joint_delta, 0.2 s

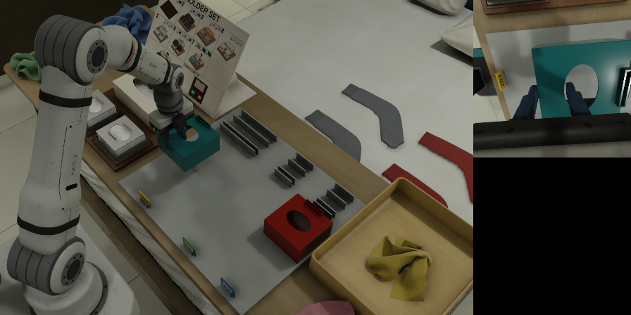R joints -26 28 113 -1 39 -64, 498 210 153, 0 -1 -100, 100 1 0, 42. Torso joints 537. Camera 32 -579 1145, 43 49 -76, 76 -66 0

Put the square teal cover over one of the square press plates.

R434503475504521562487
